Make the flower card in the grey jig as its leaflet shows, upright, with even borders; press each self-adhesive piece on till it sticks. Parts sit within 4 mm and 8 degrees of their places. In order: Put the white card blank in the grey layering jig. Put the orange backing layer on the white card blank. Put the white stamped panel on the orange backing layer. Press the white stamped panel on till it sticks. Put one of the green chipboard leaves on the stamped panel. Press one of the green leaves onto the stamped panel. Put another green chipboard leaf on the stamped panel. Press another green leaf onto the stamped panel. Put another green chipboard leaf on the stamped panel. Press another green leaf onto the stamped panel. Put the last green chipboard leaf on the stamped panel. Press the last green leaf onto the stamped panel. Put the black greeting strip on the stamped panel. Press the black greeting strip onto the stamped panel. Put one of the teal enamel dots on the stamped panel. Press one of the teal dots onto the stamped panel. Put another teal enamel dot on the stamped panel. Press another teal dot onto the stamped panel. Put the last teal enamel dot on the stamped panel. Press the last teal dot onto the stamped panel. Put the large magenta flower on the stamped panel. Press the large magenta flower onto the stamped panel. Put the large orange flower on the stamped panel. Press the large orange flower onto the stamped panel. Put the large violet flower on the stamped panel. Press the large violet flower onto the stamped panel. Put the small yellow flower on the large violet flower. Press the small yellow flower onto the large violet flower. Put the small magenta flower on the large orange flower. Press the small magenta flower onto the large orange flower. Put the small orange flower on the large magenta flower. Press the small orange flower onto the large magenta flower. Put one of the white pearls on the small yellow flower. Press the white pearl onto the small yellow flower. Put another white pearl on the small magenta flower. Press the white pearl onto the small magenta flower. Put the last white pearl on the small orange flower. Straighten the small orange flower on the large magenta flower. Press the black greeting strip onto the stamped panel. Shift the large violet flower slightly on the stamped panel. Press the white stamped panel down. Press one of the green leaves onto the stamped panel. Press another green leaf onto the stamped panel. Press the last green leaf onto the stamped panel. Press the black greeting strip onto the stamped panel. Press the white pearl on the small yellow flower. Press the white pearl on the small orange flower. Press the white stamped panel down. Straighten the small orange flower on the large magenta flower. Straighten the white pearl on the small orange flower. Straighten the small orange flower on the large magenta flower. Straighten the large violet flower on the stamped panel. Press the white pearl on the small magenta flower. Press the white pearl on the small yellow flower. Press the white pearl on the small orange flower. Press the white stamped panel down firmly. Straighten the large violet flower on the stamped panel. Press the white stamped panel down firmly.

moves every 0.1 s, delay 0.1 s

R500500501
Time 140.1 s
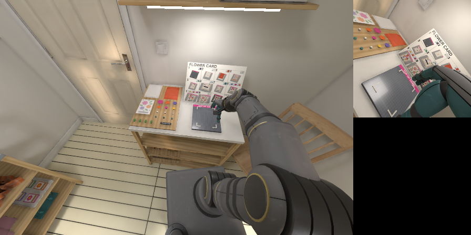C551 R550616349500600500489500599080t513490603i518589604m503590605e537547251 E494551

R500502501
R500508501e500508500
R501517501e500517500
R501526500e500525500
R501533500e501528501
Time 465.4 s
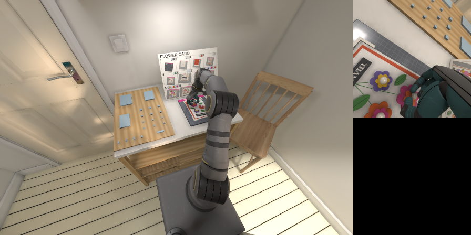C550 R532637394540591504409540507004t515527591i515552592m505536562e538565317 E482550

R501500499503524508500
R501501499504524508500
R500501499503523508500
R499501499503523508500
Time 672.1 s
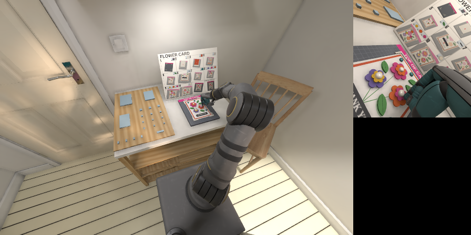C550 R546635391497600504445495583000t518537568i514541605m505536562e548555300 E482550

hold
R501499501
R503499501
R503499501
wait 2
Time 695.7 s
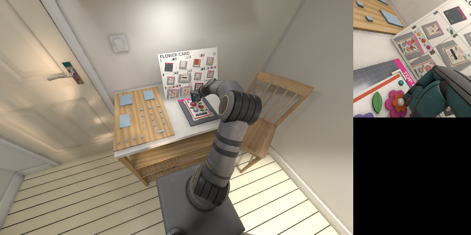C550 R531635399497600504445495583000t518537568i514540605m505536562e545557306 E482550

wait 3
R500500499
hold
R500500499
R501500499
hold
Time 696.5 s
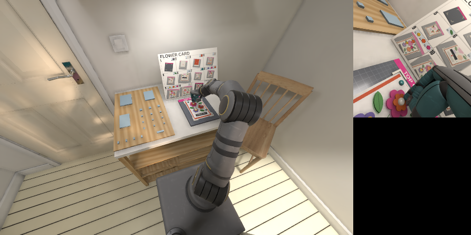C550 R531635398497600504445495583000t518537568i514540605m505536562e545557305 E482550

hold
R500500500
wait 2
R501500501
R501500502
R503500502
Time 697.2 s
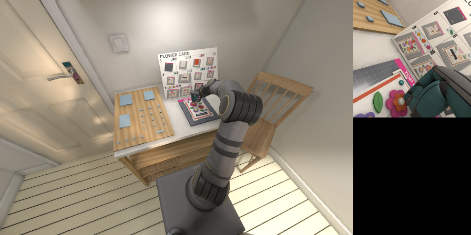C550 R531635398497600504445495583000t518537568i514540605m505536562e545557305 E482550

R503500501
R504500500
R503499500
R502499500
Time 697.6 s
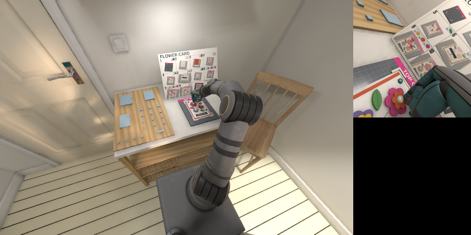C550 R532635399497600504445495583000t518537568i514540605m505536562e545557305 E482550

R501500499
hold
R500500498
R499500498
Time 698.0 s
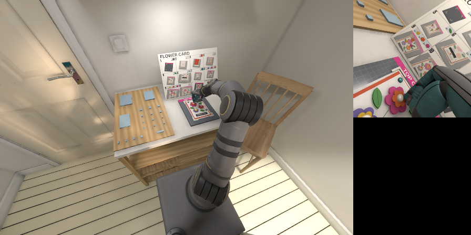C550 R532635398497600504445495583000t518537568i514540605m505536562e545557305 E482550

hold
hold
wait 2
R501499501
R501499502
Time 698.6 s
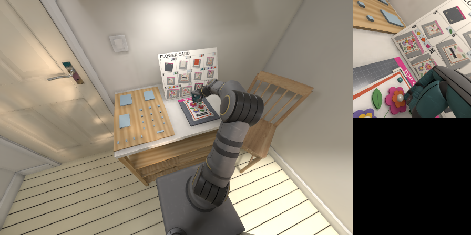C550 R532635398497600504445495583000t518537568i514540605m505536562e545557305 E482550

R501499502
R500499502
hold
hold
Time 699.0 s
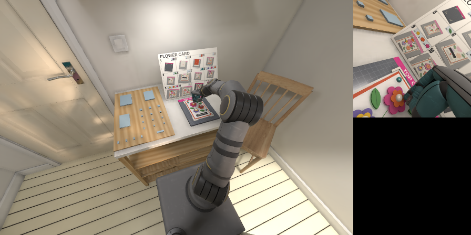C550 R532634398497600504445495583000t518537568i514540605m505536562e545557305 E482550

hold
R500495500
R501490498
R508490485
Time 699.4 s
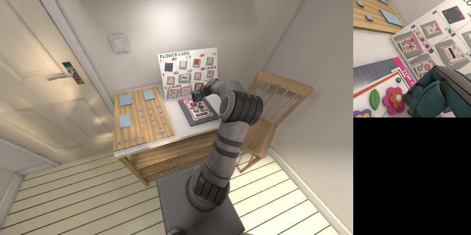C550 R532634398497600504445495583000t518537568i514540605m505536562e545557305 E482550

R514495472
R515505469
R512514475
R507516486
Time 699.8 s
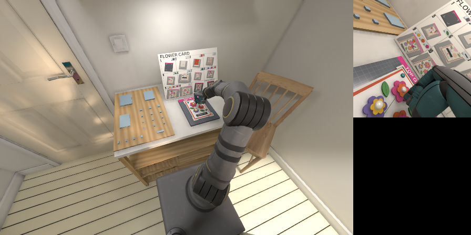C550 R536633391497600505445494583000t518537568i514540605m505536562e545554300 E482550

R504513493
R502509497
R501507499
hold
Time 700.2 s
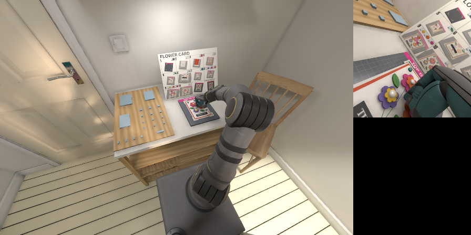C550 R537637388497600504445495583000t518537568i514540605m505536562e546553298 E482550

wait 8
R500500500
R500497500i500501500
R500496500
hold
Ri500499500
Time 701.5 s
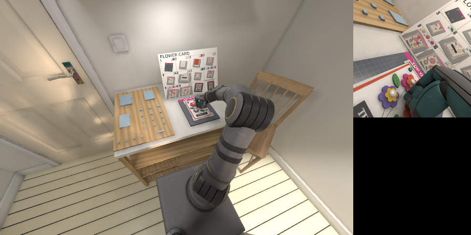C550 R537636388497600504445495583000t518537568i515540604m505536562e546553298 E482550

Ri500499500
Ri500499500
hold
R500498501
